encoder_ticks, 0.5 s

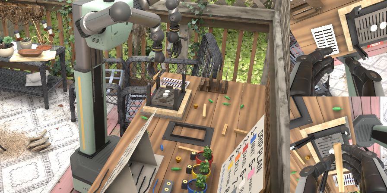R joints 119 23 -115 121 -66 16 2, 431 -86 220, 1 0 -100, -100 -5 -1, 12, tips 0 -15 144, 23 14 146, 0 14 146, -23 14 146. L joints 127 41 -117 132 -70 19 -99, 400 180 253, 0 0 -100, -13 -99 0, 28, tips 0 24 145, 23 -22 147, 0 -22 147, -23 -22 147. Torso joints 767. Base. Camera 1340 -1790 1113, -44 76 -47, 86 51 2
3406,2314,738,3425,1301,2230,2073,12,0,-15,144,23,14,146,0,14,146,-23,14,146,3493,2512,717,3555,1248,2264,918,28,0,24,145,23,-22,147,0,-22,147,-23,-22,147,767,0,0,2048

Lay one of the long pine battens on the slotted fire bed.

3283,2236,681,3366,1363,2106,1960,0,0,-4,140,23,6,143,0,9,144,-23,6,143,3493,2511,717,3555,1247,2265,921,28,0,24,145,23,-22,147,0,-22,147,-23,-22,147,767,0,0,2048
